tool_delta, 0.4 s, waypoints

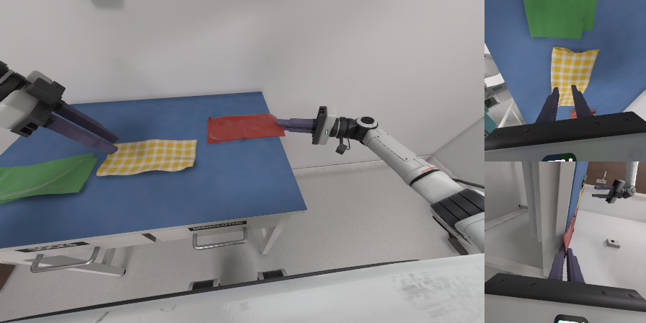R 135 380 471, -96 13 25, -14 -99 -2, 8. L -333 298 296, 40 91 14, -34 0 94, 32. Base. Head -7 52. Camera 1148, 0 78 62, 100 0 0

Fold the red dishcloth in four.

R500496500500500500495 L500500500500500500499 B500500500 E501500
